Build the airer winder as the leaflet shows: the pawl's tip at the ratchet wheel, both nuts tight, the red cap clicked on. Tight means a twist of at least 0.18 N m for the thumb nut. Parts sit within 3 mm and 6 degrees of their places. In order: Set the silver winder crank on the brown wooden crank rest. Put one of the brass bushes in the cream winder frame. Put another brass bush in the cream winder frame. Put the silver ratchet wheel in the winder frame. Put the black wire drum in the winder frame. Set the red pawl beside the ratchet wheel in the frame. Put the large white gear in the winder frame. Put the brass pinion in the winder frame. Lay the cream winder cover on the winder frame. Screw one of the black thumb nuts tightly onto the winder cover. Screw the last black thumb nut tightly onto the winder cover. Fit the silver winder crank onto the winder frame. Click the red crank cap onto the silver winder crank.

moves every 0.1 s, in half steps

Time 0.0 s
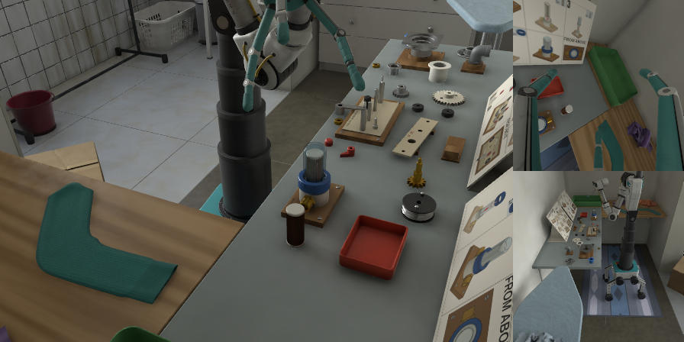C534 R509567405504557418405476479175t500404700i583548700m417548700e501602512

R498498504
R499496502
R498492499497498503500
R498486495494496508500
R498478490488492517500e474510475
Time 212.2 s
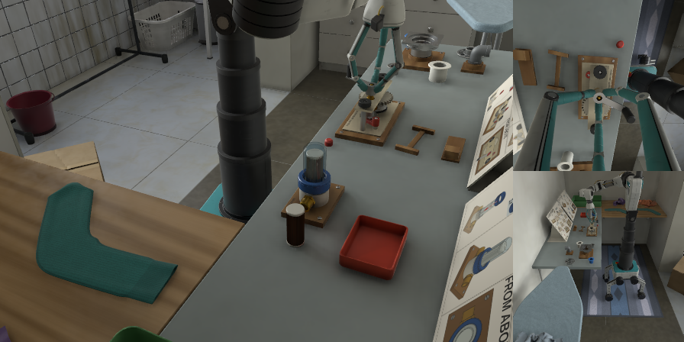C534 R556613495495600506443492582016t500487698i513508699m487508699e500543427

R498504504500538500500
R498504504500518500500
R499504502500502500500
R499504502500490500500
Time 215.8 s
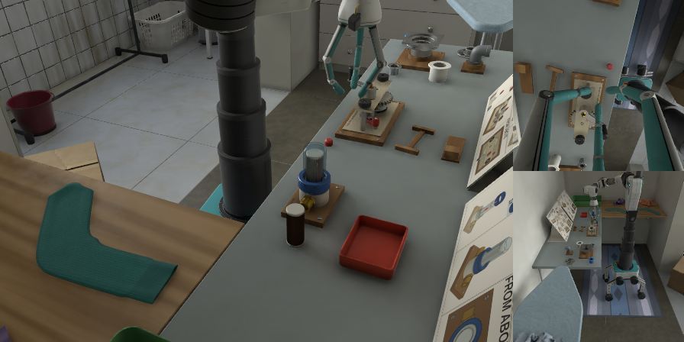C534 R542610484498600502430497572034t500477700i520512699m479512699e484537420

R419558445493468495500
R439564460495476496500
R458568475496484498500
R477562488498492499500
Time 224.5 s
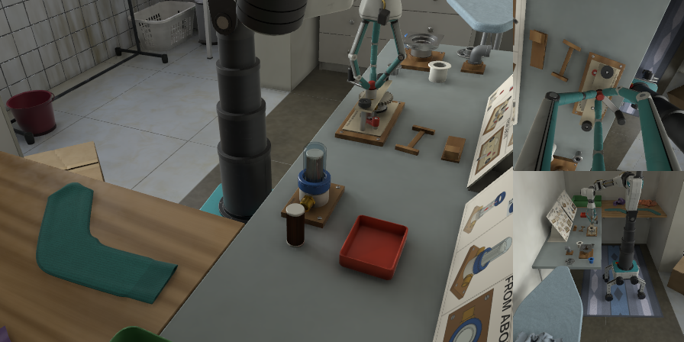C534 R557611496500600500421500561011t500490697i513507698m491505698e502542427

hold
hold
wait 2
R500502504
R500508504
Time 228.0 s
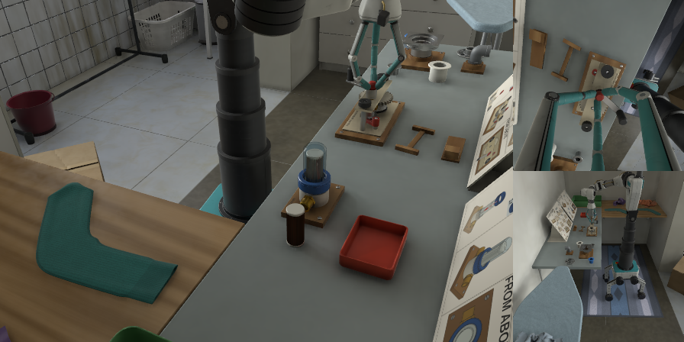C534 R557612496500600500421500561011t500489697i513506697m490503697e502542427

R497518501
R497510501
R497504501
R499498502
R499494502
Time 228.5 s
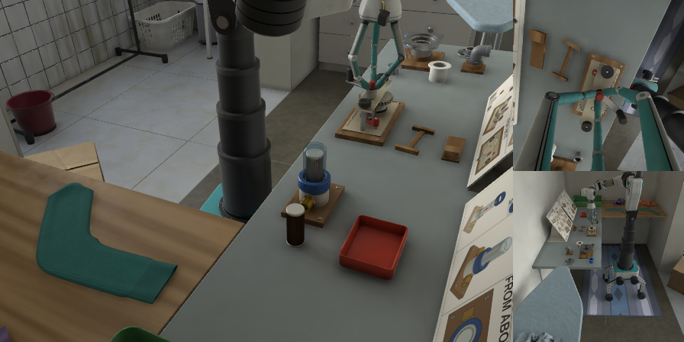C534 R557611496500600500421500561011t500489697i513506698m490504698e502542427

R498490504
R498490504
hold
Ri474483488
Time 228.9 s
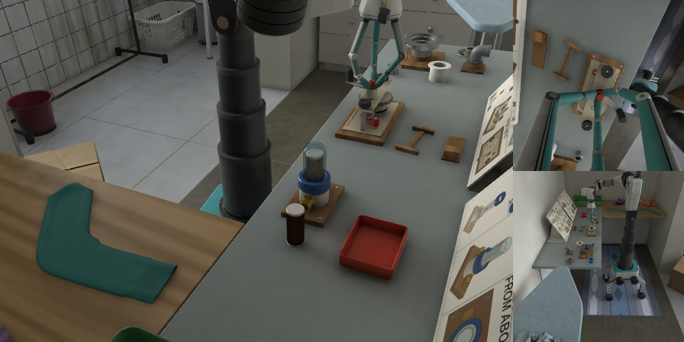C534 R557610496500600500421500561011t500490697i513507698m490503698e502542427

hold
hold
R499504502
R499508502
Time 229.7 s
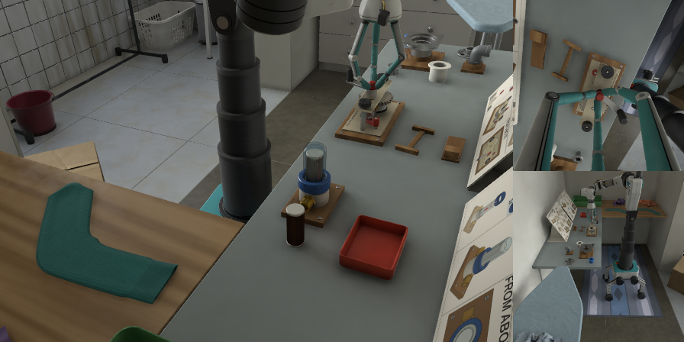C534 R557611496500600500421500561011t500490697i513506698m490503698e502542427

R499526502
R499528502i473487489
hold
R497528501
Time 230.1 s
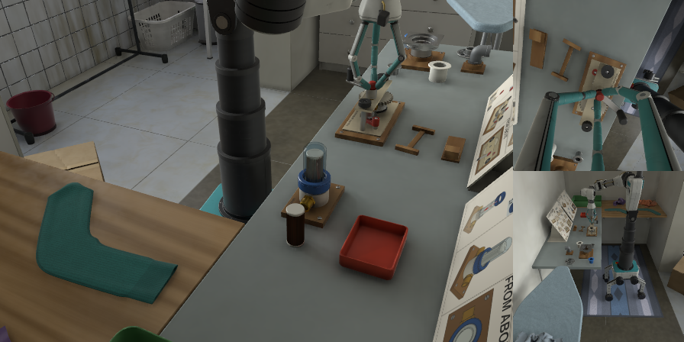C534 R557612496500600500421500561011t500489697i514506697m491503697e502542427

hold
hold
R497520501
R497512501
R497504501
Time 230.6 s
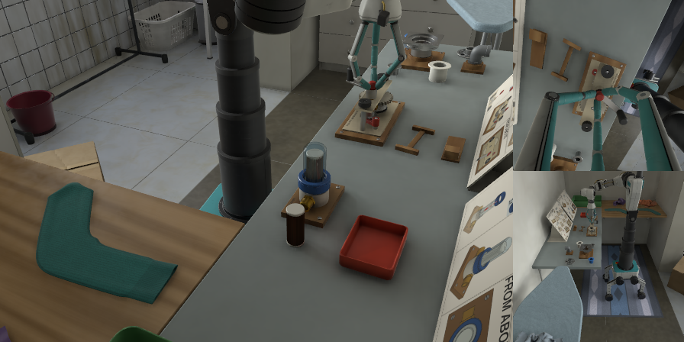C534 R557612496500600500421500561011t500489697i514506697m491503697e502542427

R497494501
R497488501
R497484503
Ri474483489
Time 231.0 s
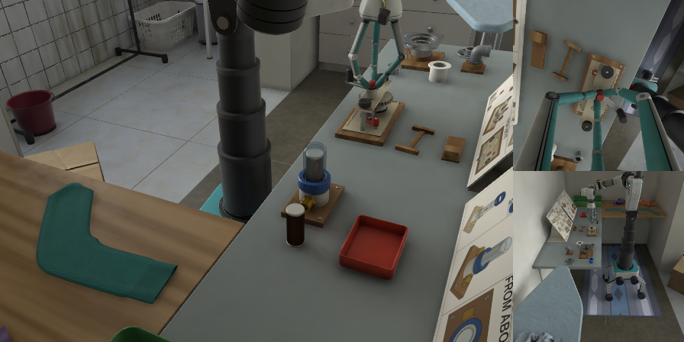C534 R557611496500600500421500561011t500490697i512508698m489503698e502541427

R498490504
Ri476481488m528489487
hold
hold
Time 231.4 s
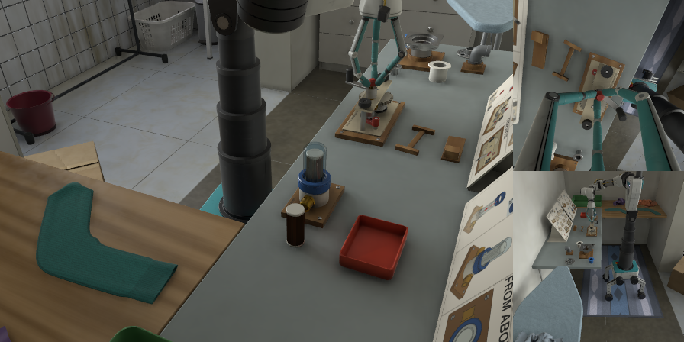C534 R557610496500600500421500561011t500490697i513507699m490503698e502541427

hold
R498488504
R498480504t500517494i473485487
R498474504
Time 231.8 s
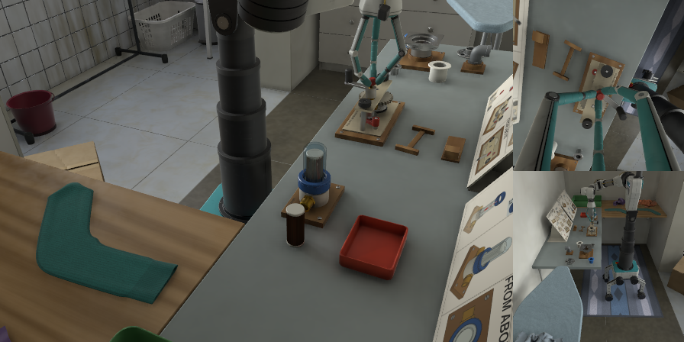C534 R557608496500600500421500561011t500490697i515504699m492505698e502540427

R499476502i471487487m524485488
hold
R499490502i470488487
hold
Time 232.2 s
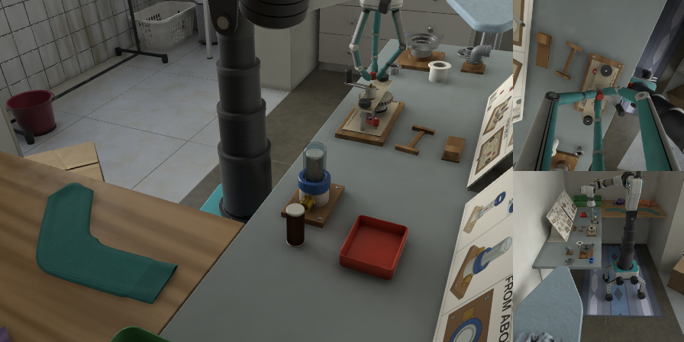C534 R557606496500600500421500561011t500490697i514506699m490503698e503539427

hold
Ri474482487m527489488
hold
R498504504t500512495i483486491
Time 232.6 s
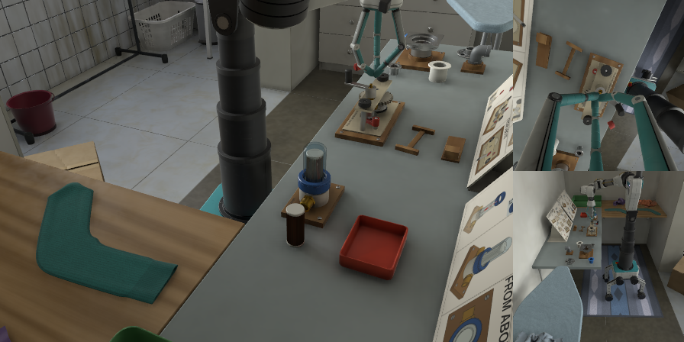C534 R557605496500600500421500561000t500496695i499504694m494495695e503539427

R497512507t500492504i511502505m494509504
R495518507
Ri511501504m496508503
Rm500505501
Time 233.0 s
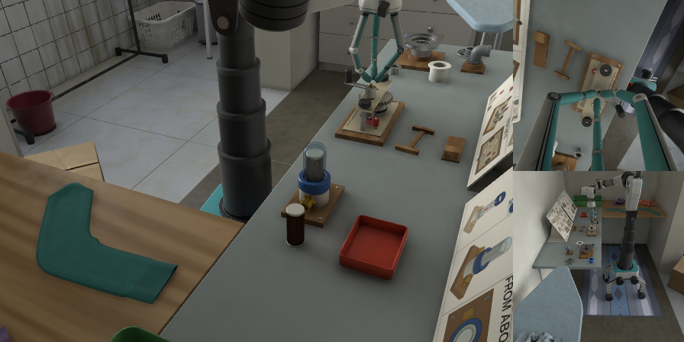C534 R557608497500600500421500561009t500489699i509506699m489503699e502540427

hold
Rm501502500
hold
hold
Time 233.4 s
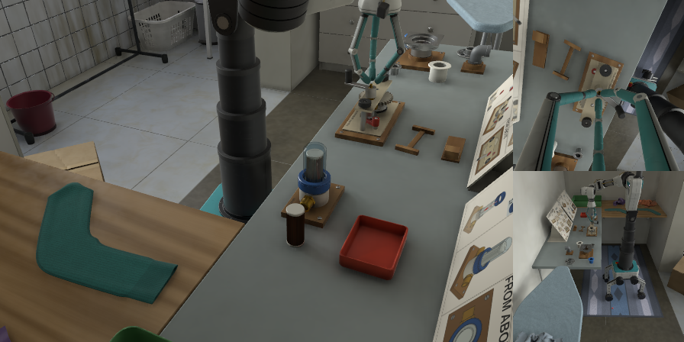C534 R557608496500600500421500561010t500488699i510506699m490506699e502541427

hold
hold
hold
hold
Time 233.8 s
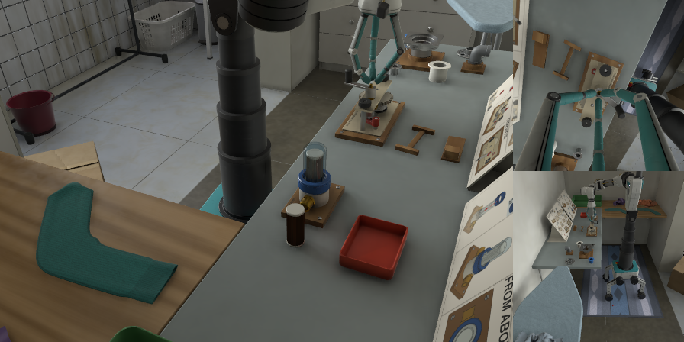C534 R557608496500600500421500561010t500488699i510506699m490506699e502541427

hold
hold
hold
hold
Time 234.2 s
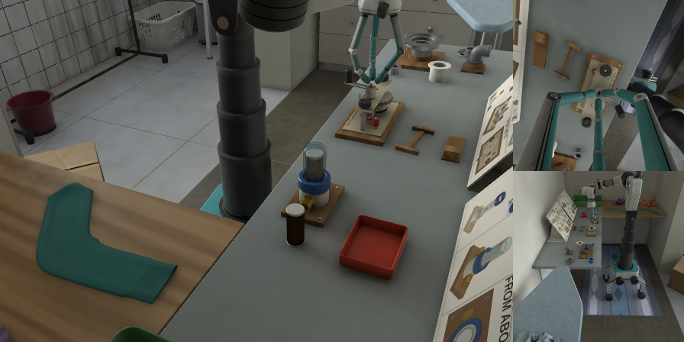C534 R557608496500600500421500561010t500488699i510506699m490506699e502541427

hold
hold
hold
hold
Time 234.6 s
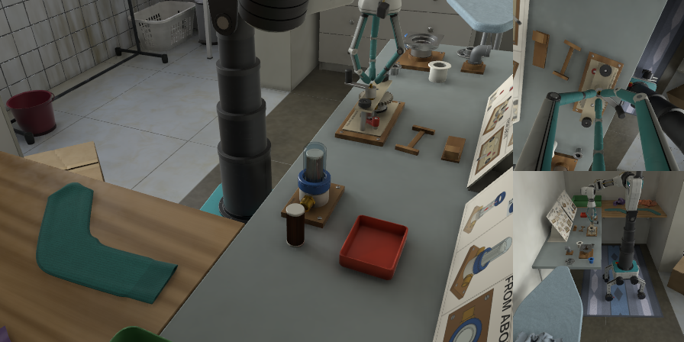C534 R557608496500600500421500561010t500488699i510506699m490506699e502541427

hold
hold
hold
hold
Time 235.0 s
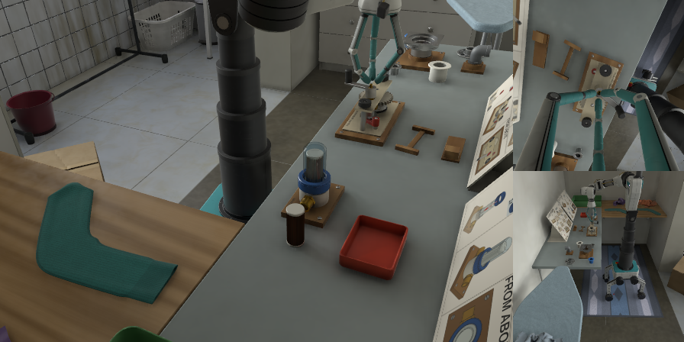C534 R557608496500600500421500561010t500488699i510506699m490506699e502541427

hold
hold
hold
hold
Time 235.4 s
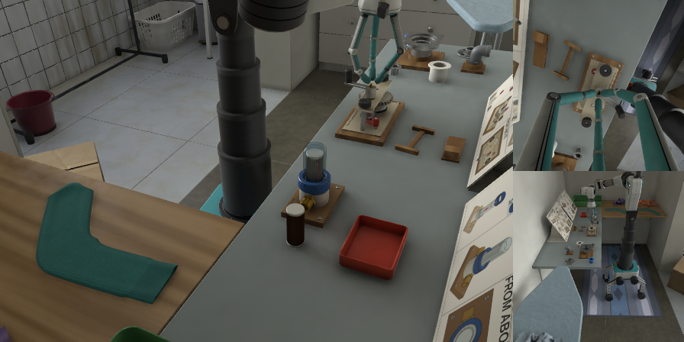C534 R557608496500600500421500561010t500488699i510506699m490506699e502541427

hold
hold
hold
hold
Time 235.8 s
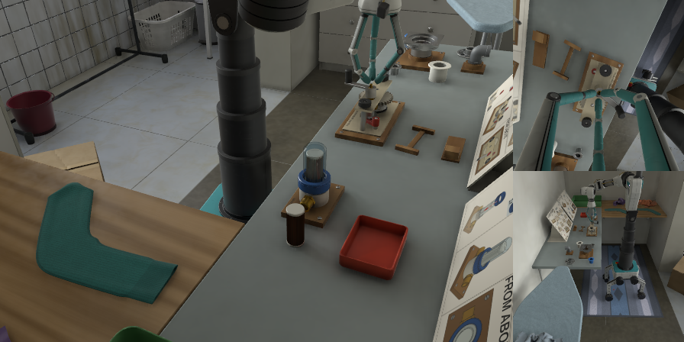C534 R557608496500600500421500561010t500488699i510506699m490506699e502541427

hold
hold
hold
hold
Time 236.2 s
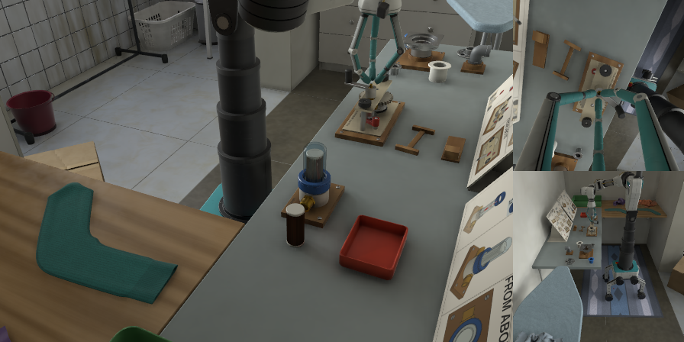C534 R557608496500600500421500561010t500488699i510506699m490506699e502541427

hold
hold
hold
hold
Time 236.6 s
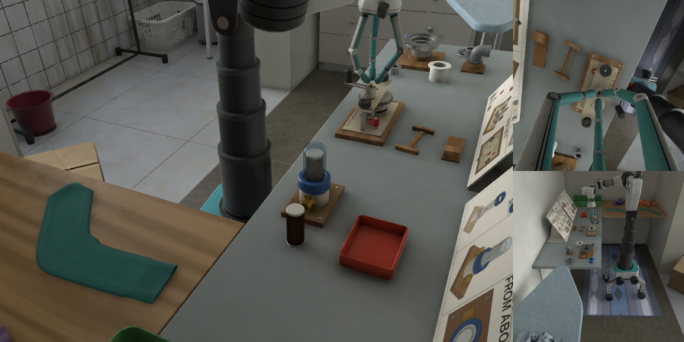C534 R557608496500600500421500561010t500488699i510506699m490506699e502541427

hold
hold
hold
hold
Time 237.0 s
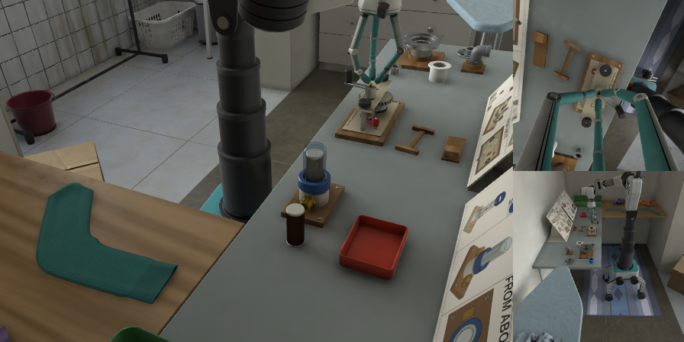C534 R557608496500600500421500561010t500488699i510506699m490506699e502541427

hold
hold
hold
R498484504t500494500i506503500m495503500
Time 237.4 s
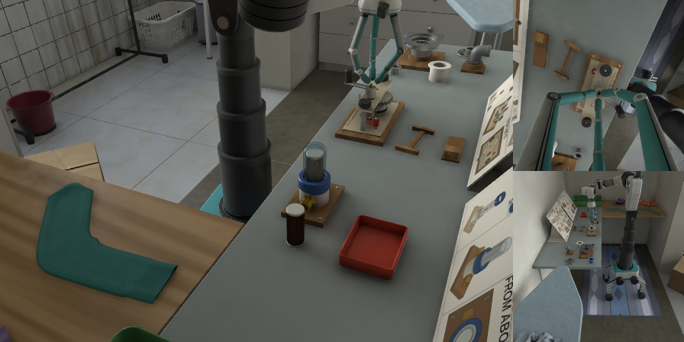C534 R557608496500600500421500561010t500488699i510506699m490506699e502541427

R498470504t500490500i509505500m491505500
R498446504
R499432506500498500500
R497430512500492500500
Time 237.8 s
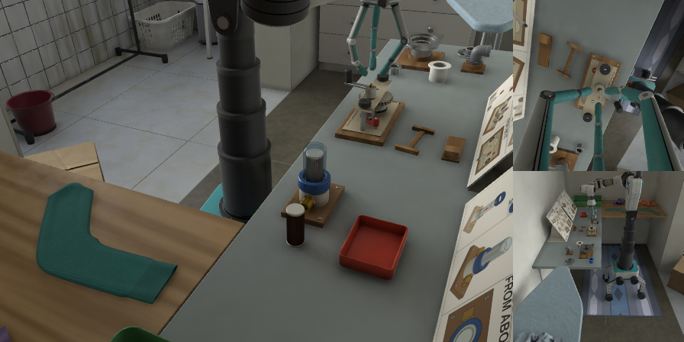C534 R556601497500600500421500561030t500479699i518511699m481511699e503538427

R495438522500482500500
R490460537500466500500
R488484554500450500500
R481508574499432502500
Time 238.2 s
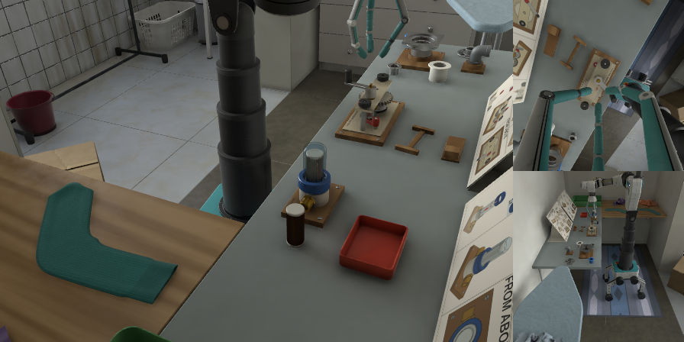C534 R556594501501600501412500548030t500479699i519511699m481511699e508535428

R478526591497416501500
R473538608498400499500
R472546621500388500500
R468550628500380500500
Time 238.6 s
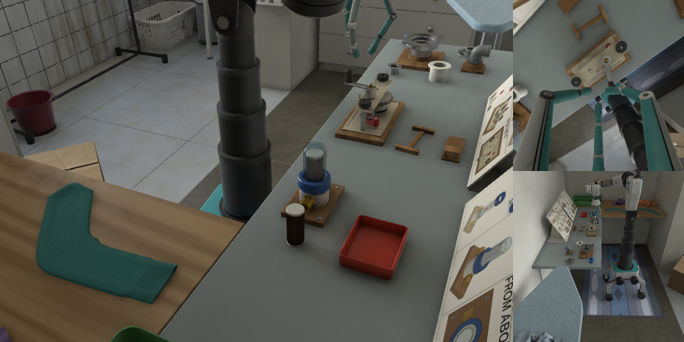C534 R553598514500600500400500507030t500479699i519511699m481511699e519539436

R469552632500376500500e583524580
R468552634500374500500
R468552634500374500500
R466552634502372501500
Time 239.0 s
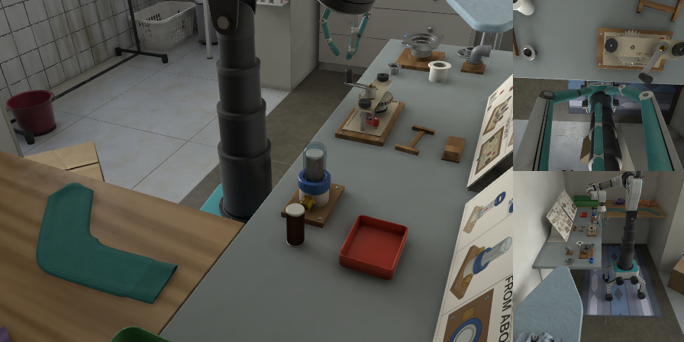C534 R547608538500600499425499434030t500479699i519511699m481511699e534543452

R467552632502372501500
R467552632502374501500
R468550630502376501500
R468546624502384501500
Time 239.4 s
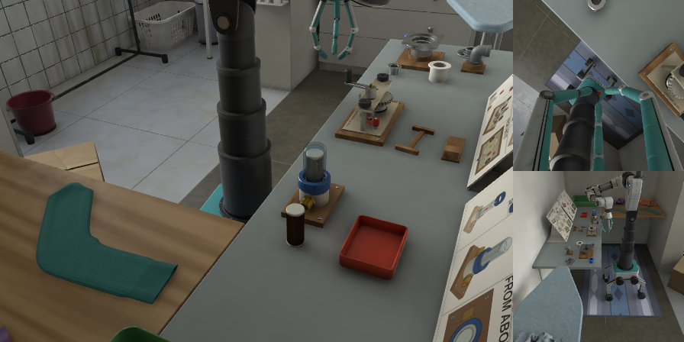C534 R542617559500600499486499401030t500479699i519511699m481511699e546546471

R471542612500394500500
R476536594501410498500
R480530576503426499500
R486522557502444501500
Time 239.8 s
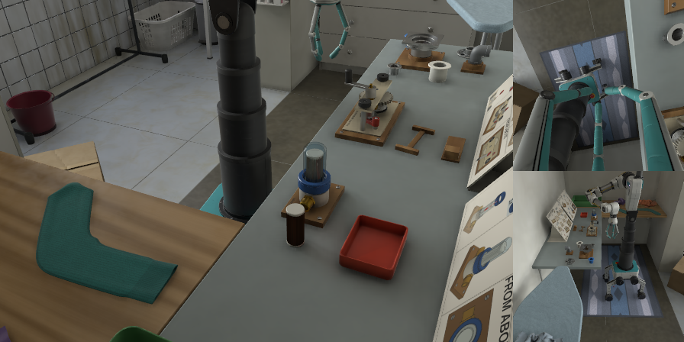C534 R539623575500600499539499408030t500479699i519511699m481511699e552546488

R489516541502460501500
R493508525
hold
hold
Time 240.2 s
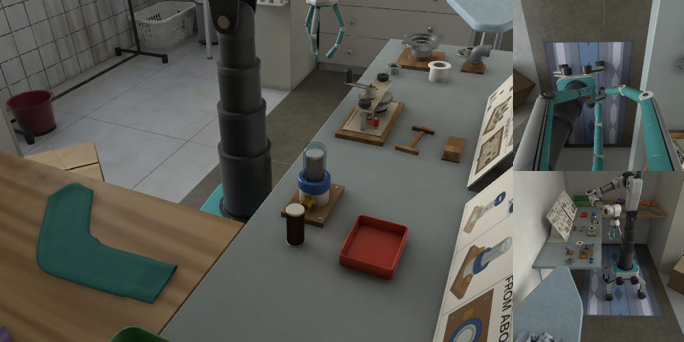C534 R537625580500600500554500416030t500479699i519511699m481511699e554546494

R499498502500498500500
hold
hold
hold
R496496509504498502500
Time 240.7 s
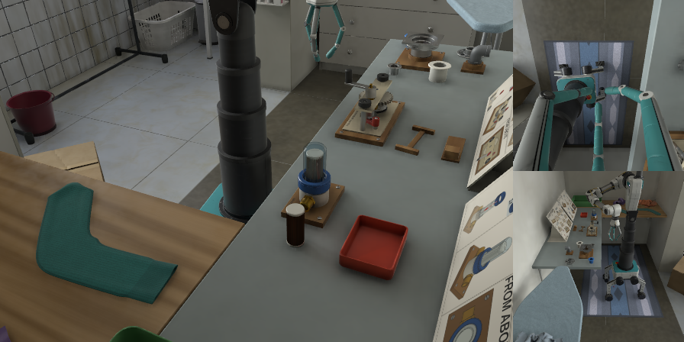C534 R537625580500600500555500417030t500479699i519511699m481511699e554546494

R494492519508494501500
R490484533514486502500
R487480545520480504500
R482472556528474506500
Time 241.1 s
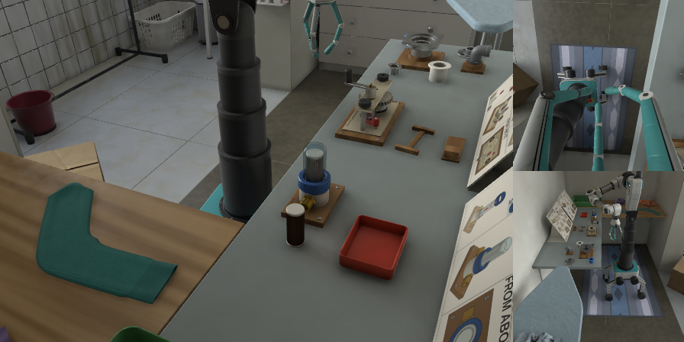C534 R536624585498600506560506420030t500479699i519511699m481511699e553546493

R479468567534470506500
R477462577540466502500
R475460587545462502500
R475458594548460499500
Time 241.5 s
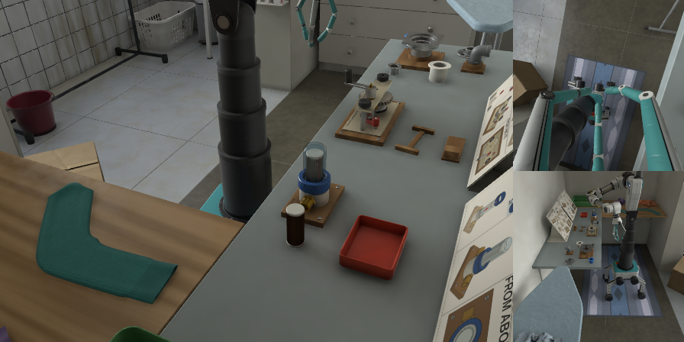C534 R533618598493596526573522435030t500479699i519511699m481511699e552549491

R474458595551460498500
R475458594551462494500
R474460591551464494500
R475464587548466490500
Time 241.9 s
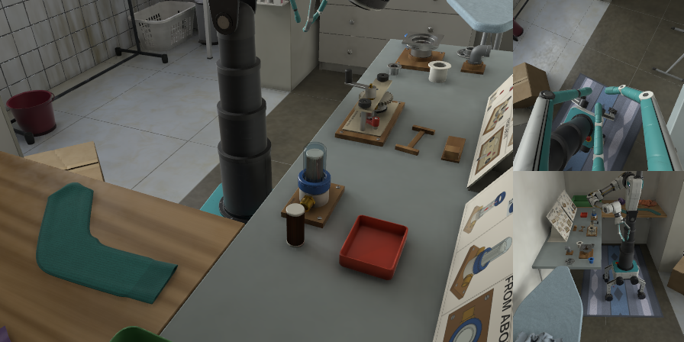C534 R528611614487586549585535461030t500479699i519511699m481511699e549555491

R477468579545470491500
R481472568539476491500
R484478556532482492500
R489482541523488492500
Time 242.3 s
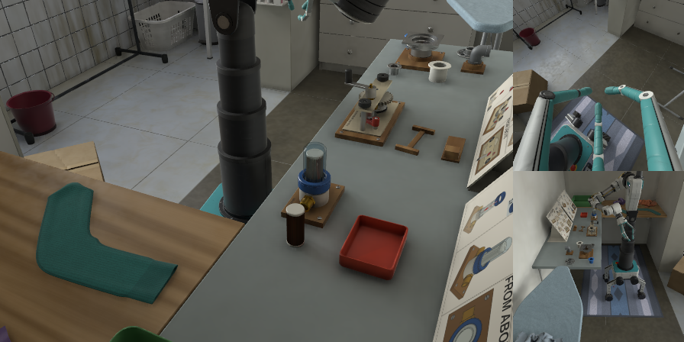C534 R525605627482574565591537483030t500479699i519511699m481511699e546561492

R491488531517492496500
hold
R496498509504498500500
hold
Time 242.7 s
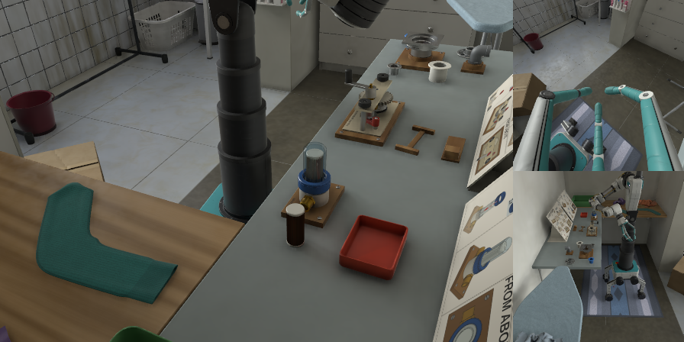C534 R524603631481570569593536489030t500479699i519511699m481511699e545563493

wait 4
R498500504
hold
hold
R502508496496500498500
R504516486492500499500
R507528475486502498500
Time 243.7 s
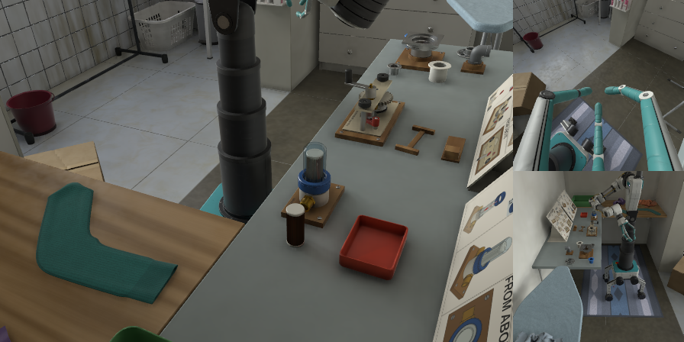C534 R524604630482571568593535488030t500479699i519511699m481511699e545563492

R509538465479502498500
R512552453472502494500
R516562444466504494500
R518574434460504491500
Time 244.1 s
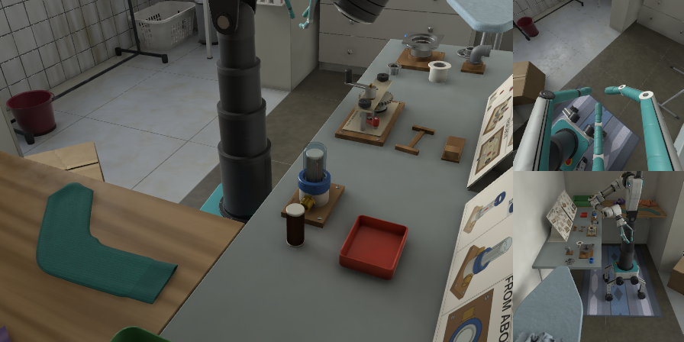C534 R526613622484579559593532483030t500479699i519511699m481511699e547559491

R521584426456506492500
R523588423454506491500
R522590420452506490500
R522590420453506488500
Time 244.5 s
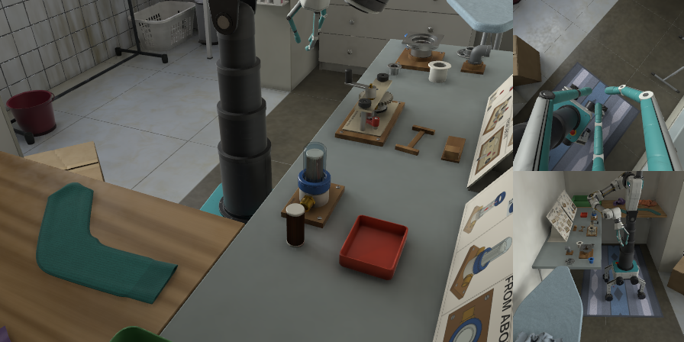C534 R530628608490592538594522473030t500479699i519511699m481511699e549555493

R521588422453506488500e510492528
R520584428456506490500
R517576435461506490500
R515564445466506492500
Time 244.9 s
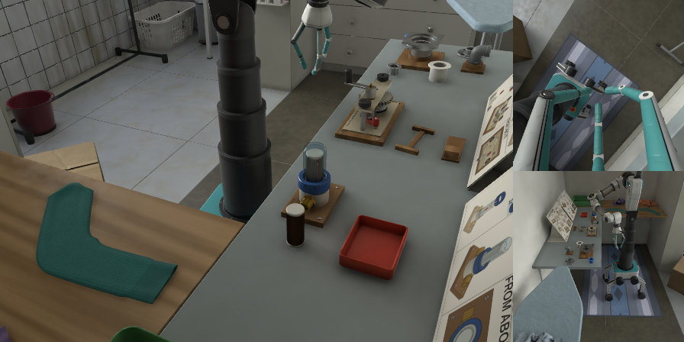C534 R533642594496599515594509466030t500479699i519511699m481511699e551554497

R513552455473504493500
R510538467479502493500
R505528478485502495500
R503514488
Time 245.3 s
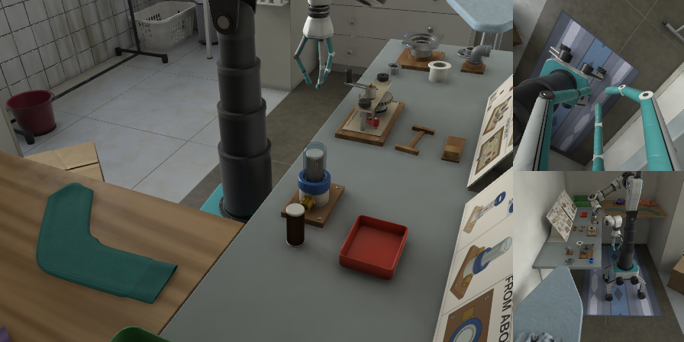C534 R536650587500600502593501463030t500479699i519511699m481511699e551555500

R500506496
hold
hold
hold
B499501499
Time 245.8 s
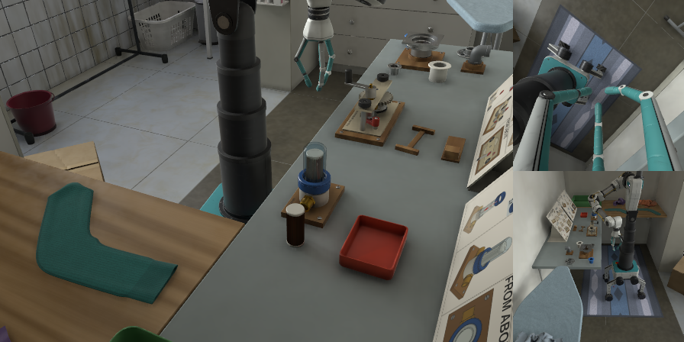C534 R536651586500600500593500463030t500479699i519511699m481511699e551555501

B496504494
B491510488
B485516481
B480521474
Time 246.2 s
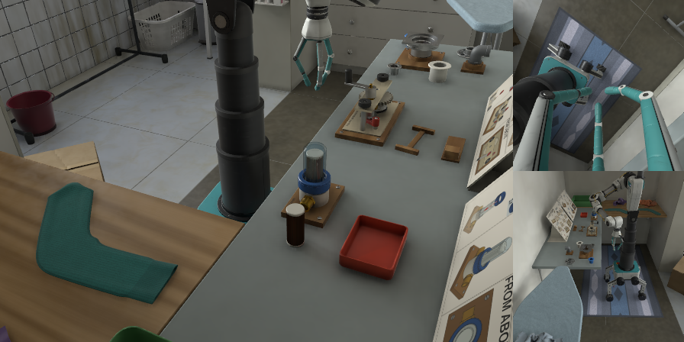C534 R535650588500600501592500460030t500479699i519511699m481511699e547555504

B476526468
B472530462
B468535456
B465539451
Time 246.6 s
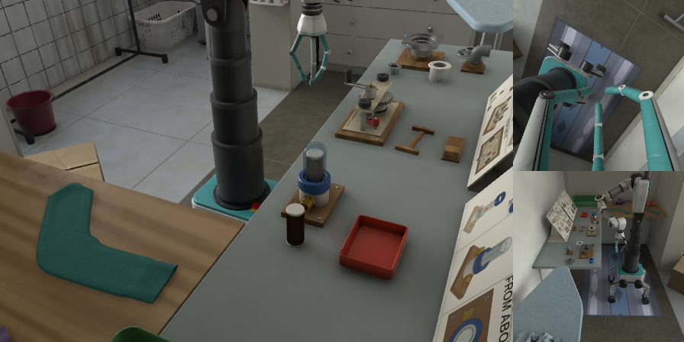C534 R532651598500600500587500450030t500479699i519511699m481511699e536555513

B462543446
B459546442
B456550439
B454552436
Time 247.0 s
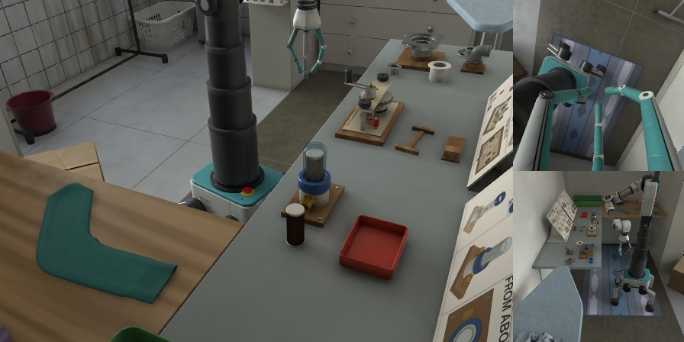C534 R530650613500600500577500437030t500479699i519511699m481511699e519555528

B452554433
R501500503 B451556431
B451557430
B451557430
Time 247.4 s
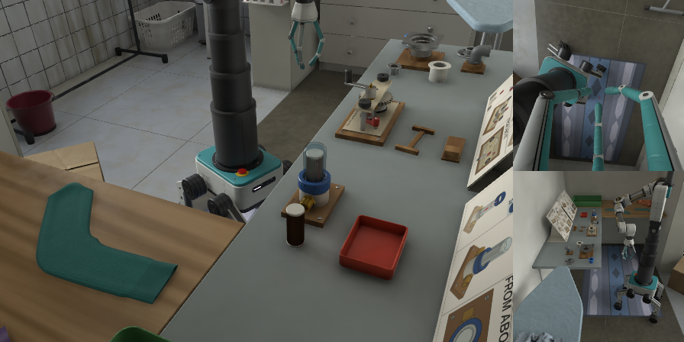C534 R530651631500600500563500423030t500479699i519511699m481511699e503555550

B451557430
B451556431
B452554433
B454552436
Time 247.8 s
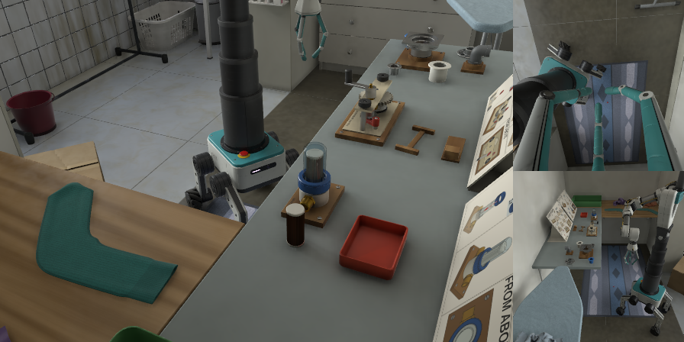C534 R534651650500600500547500412030t500479699i519511699m481511699e492555575

B456550438
B458548441
B461544445
B464540450
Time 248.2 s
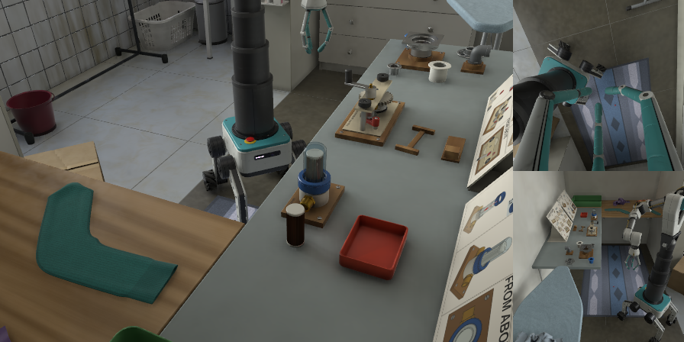C534 R541651664500600500531500405030t500479699i519511699m481511699e486555598

B467536455
B471531461
B476526467
B480521473
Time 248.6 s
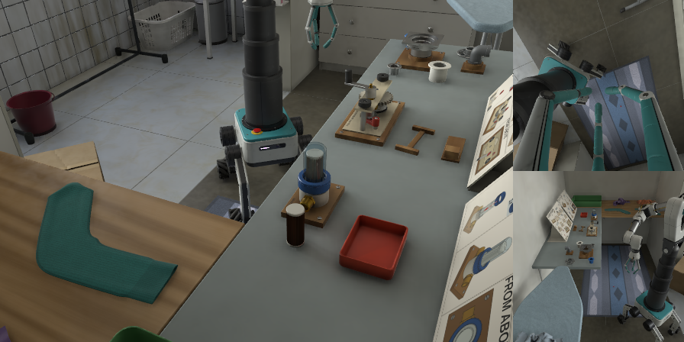C534 R547651673500600500519500402030t500479699i519511699m481511699e484555614

B485517479
B490511486
B495506493
hold
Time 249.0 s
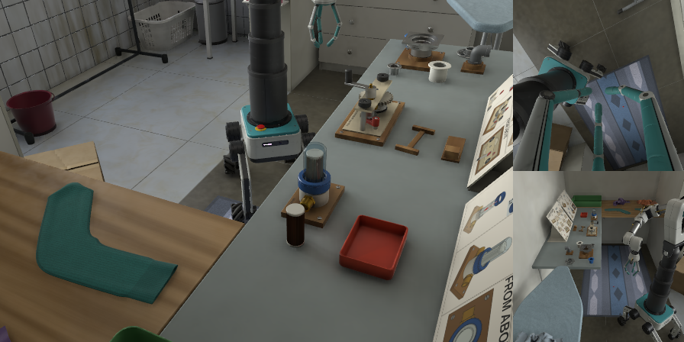C534 R550651677500600500515500401030t500479699i519511699m481511699e484555620

hold
hold
hold
hold
